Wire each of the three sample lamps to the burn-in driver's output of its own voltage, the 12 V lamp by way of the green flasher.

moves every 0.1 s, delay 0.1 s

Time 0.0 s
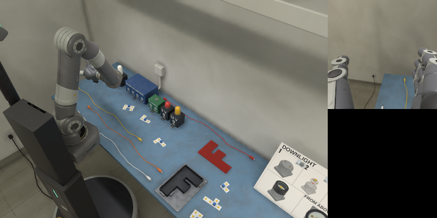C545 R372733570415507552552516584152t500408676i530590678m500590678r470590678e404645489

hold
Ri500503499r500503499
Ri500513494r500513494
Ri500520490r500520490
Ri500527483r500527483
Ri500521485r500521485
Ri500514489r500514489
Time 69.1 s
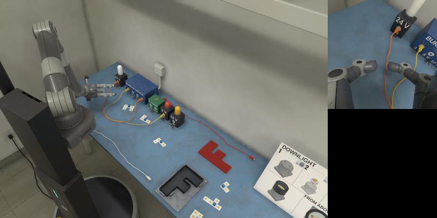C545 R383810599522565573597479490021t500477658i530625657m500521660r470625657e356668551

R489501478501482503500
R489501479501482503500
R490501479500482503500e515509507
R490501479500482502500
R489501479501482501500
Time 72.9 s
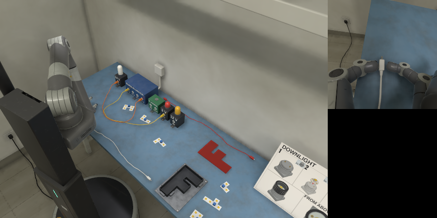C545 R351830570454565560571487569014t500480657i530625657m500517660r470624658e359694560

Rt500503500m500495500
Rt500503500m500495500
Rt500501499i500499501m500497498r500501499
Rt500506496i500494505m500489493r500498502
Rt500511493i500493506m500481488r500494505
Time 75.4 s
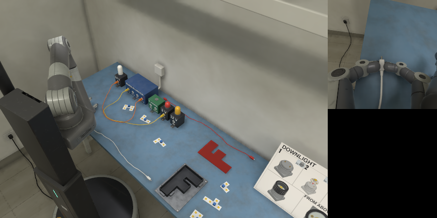C545 R352830570454565560572487569006t500484657i530620660m500513659r470626656e360694560

hold
hold
R500496500
R502489499
R507480500500502500500e500481497
R513473500500505499500e502473495
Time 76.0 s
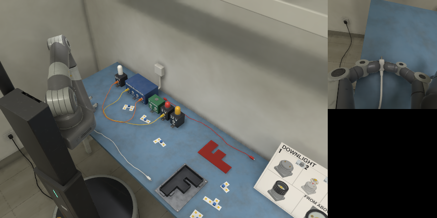C545 R352826570454565560572488568005t500483657i530623658m500512659r470625656e360690559

R523470501500509499500e510468496
R535470503500513498500e516471495
R544478505500516498500e520478498
R548489505500517498500e523490501
R549496503500518497500e524497503
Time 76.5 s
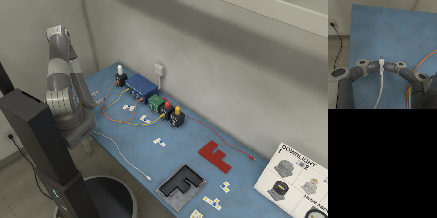C545 R368813571469566568584486553005t500484657i530623658m500512659r470625656e366677557

R549500501500518497500e522501504
R548501498501518497500e521506504
R546502496501518497500e520506504
R545501495500518497500e518503502
R545501494500518497500e516502502
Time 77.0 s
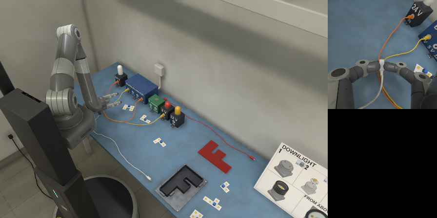C545 R395812571497567574596481522005t500484657i530623658m500512659r470625656e379677559

R544501493500518497500e515502501
R543501492500518496500e513501501
R542500491500518496500e513502500
R542500490500518497500e512501500
R541501488500518497500e510501501
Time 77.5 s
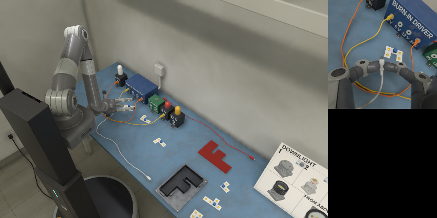C545 R421813566526567570596475488005t500484657i530623658m500512659r470625656e388678559

R541501486500518497500e510502501
R540501484499518497500e508501500
R541502484499518497500
R543502487500518497500
R545503491500518497500
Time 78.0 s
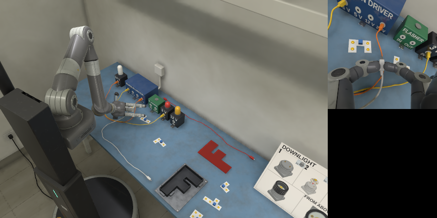C545 R444813557551565556585471457005t500484657i530623658m500512659r470625656e394680559

R547506499499517497500
R547509506499516497500
R541511512500513498500e506509501
R531511514500509498500
R521509513499505499500
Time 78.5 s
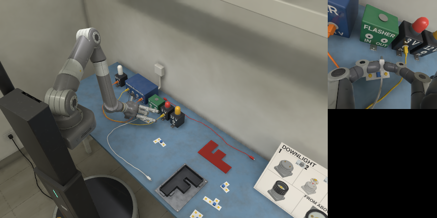C545 R472818558569562537566467432005t500484657i530623658m500512659r470625656e402684559

R514507512
R509505508
R505503505
R502501503
hold
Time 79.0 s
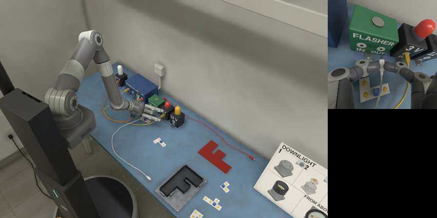C545 R478821562571562535563466430005t500484657i530623658m500512659r470625656e404685559

hold
R501500501
R503500503500501499500
R504500504
R503500505
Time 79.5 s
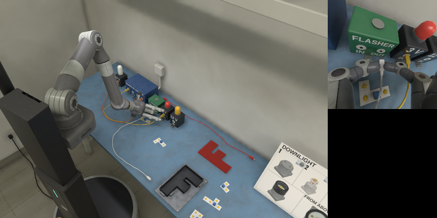C545 R479821563571561534563466430005t500484657i530623658m500512659r470625656e404686559

R503500504
R503500503
R502500502
R502500502
R503500503
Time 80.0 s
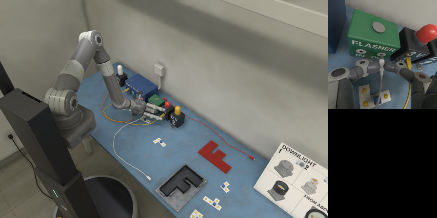C545 R480821565572561534563466430005t500484657i530623658m500512659r470625656e404686559

R503500503
R503500503
R505500504
R506500506
R506500506
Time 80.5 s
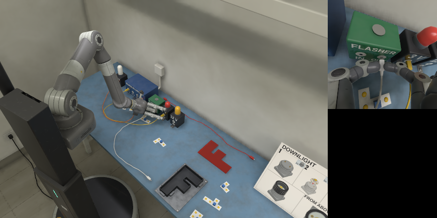C545 R482822566571561534563466430005t500484657i530623658m500512659r470625656e405686559

R507501507
R508501508
hold
hold
hold
R503500503
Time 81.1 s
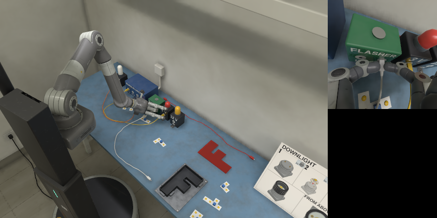C545 R483822567571561534563466430006t500484657i530623658m500513659r470625656e405686559

R501500501
R500500500
R500499499
hold
hold
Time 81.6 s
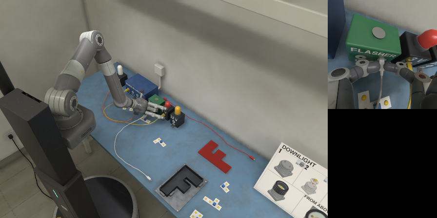C545 R483821567571561534563466430005t500483657i530623658m500512659r470625656e405686559

Rt500510495i500502499m500484491
R501500500t500503498i500501500m500494497
Rt500499500i500499501m500501500
Rt500498500i500500499m500502500
Rt500497500m500503500
Rt500496500i500500499m500504500
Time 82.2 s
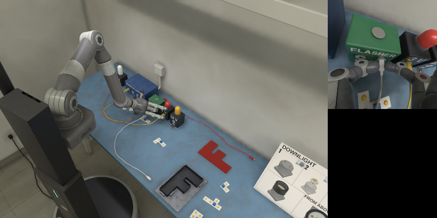C545 R483821567572561534563466430009t500481657i530623658m500514659r470625656e405686559

Rt500494500i500500501m500507500
Rt500496500i500501500
Rt500498500
R499499500m500501501
R497494500i500501499
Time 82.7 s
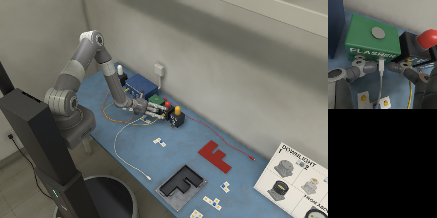C545 R483821567572561534563466430021t500476657i530623658m500521659r470625656e405686559

R493488498
R489481492t500501501
R487477485500502500500
R488480471501507500500e487482497
R490486459502511500500
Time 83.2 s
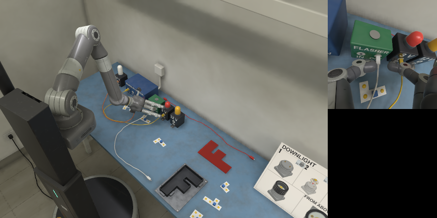C545 R478812562572561532561466428021t500477658i530623659m500521660r470625656e402677557

R494493453502515500500
R497498451503517500500
R497500452503517499500
R497501455502517499500
R498501457502518500500
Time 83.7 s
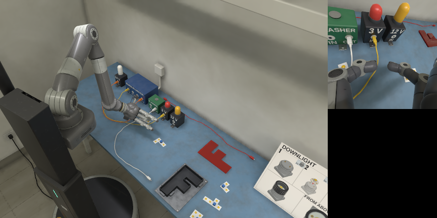C545 R474809533579560511534471411020t500477658i530623659m500521660r470625656e400676557

R499502458502518500500
R499502459503518500500
R499501461503518500500
R499501462502517500500
R499501461502517500500
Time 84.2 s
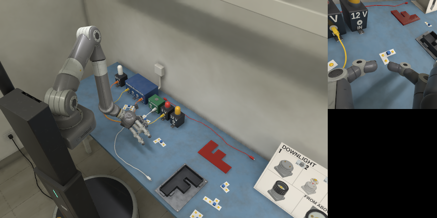C545 R473810510579560487502476403020t500477658i530623659m500521660r470625656e405679557

R499501461502518500500
R499501461502518500500
R499501461502517500500
R499501460503517500500
R499501459503518500500
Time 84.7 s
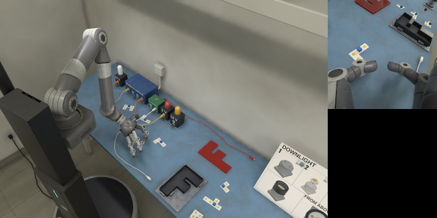C545 R472811490572561467473481406020t500477658i530623659m500521660r470625656e411680555

R500501458502518501500
R500501457502517501500
R500503454503517500500
R501506452503517500500e542507480
R503509452502516501500e544509476
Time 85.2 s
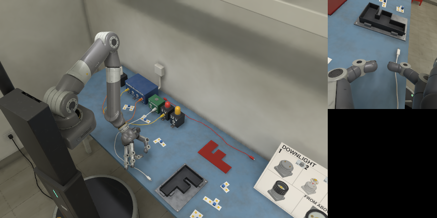C545 R471813462556563447440487421020t500477658i530623659m500521660r470625656e432682547

R505513460502512501500
R505514470502509500500
R504513479
R505513487500502500500
R504510492
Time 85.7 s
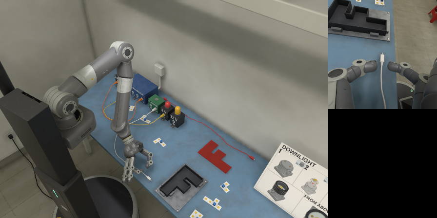C545 R473820446548565441429488430020t500477658i530623659m500521660r470625656e446689538

R502505496
R501502499
hold
hold
R501503497
R503506494500500501500
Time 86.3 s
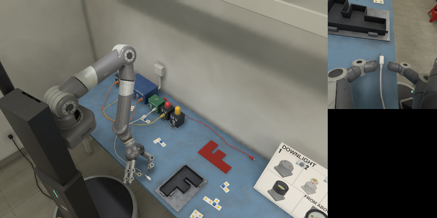C545 R474822445547565440429488431020t500477658i530623659m500521660r470625656e449693536

R506510492
R507513492
R505511494
R503509496500501500500
R503507498
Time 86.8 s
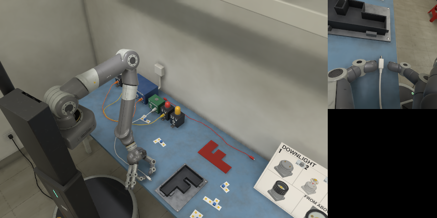C545 R476827441547565440429487431020t500477658i530623659m500521660r470625656e453698534

R502505498
R501504499
R500503499
hold
Rt500499500
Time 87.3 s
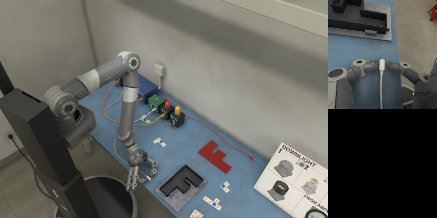C545 R477830440547565440428488431020t500478658i530623659m500521660r470625656e454701533

hold
hold
Rt500504501m500495500
hold
Rm500495500
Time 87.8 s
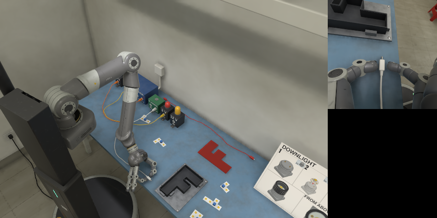C545 R477830440547565440428488431017t500478658i530623659m500519660r470625656e454701533

R499502499t500504500m500495500
Rt500504500m500495500
Rm500495500
Rt500499500m500499499
Rt500504497i500499500m500491494r500497502
Rt500509494i500496503m500484489r500494505
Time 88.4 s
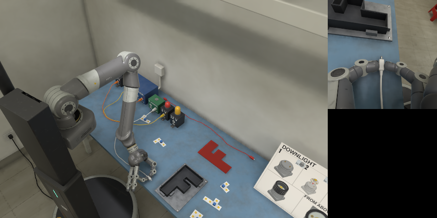C545 R477830440547565440428488431009t500481658i530623659m500513661r470625656e454701533

Rt500513492i500493506m500479486r500493506
Rt500513493i500494505m500481488r500492506
Rt500514493i500495504m500480489r500492506
Ri500495503r500492506
Ri500496503r500492505
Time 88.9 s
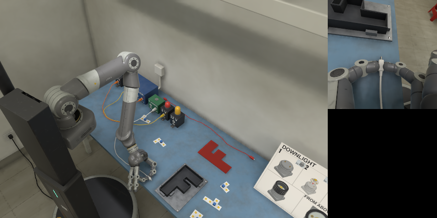C545 R478830440547565440428488431006t500482657i530613667m500511659r470615665e454701533

Rm500480488r500492505
Ri500501499r500492505
Rr500492505
Rr500492504
hold
